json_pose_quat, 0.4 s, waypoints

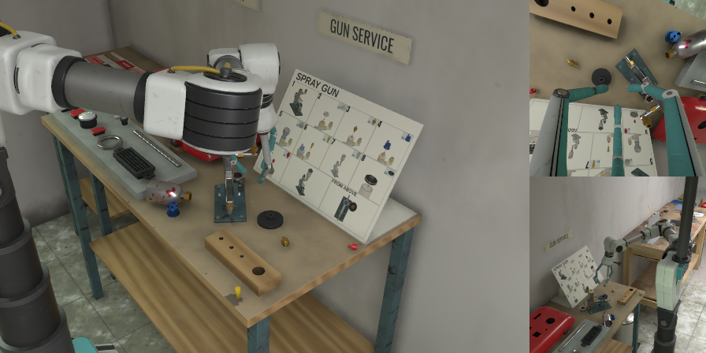R 526 -229 140, 10 18 -98, 26 94 20, 42, tips 0 -28 199, 24 14 200, -24 14 200. Base. Camera -130 -1076 814, 53 65 -54, 78 -63 0
{"arm": {"position": [0.526, -0.229, 0.140], "rotation": [0.037, 0.138, 0.985, 0.096], "gripper": 0.042, "thumb": [0.000, -0.028, 0.199], "index": [0.024, 0.014, 0.200], "middle": [-0.024, 0.014, 0.200]}, "base": [0.000, 0.000, 0.000]}

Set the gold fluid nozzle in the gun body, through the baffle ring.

{"arm": {"position": [0.511, -0.357, 0.041], "rotation": [0.034, 0.260, 0.957, 0.126], "middle": [-0.024, 0.014, 0.199]}}
